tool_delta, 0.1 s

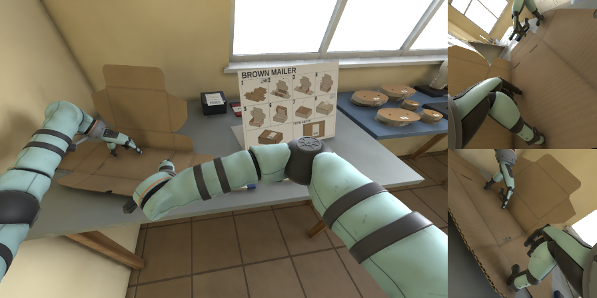R -166 428 293, -7 96 27, -20 -28 94, 27, tips 13 12 90, 13 67 91, 5 37 63. L -356 442 417, 1 100 9, -99 2 -16, 57, tips 11 10 102, 13 -83 105, 5 -37 62. Base. Head -3 30. Camera 454, 1 70 71, 100 -1 0

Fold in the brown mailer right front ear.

R498496510501500500500t500500500i500499500m500500500 L502502519499501500485t506496500i502509502m500501501 B500500500 E499500
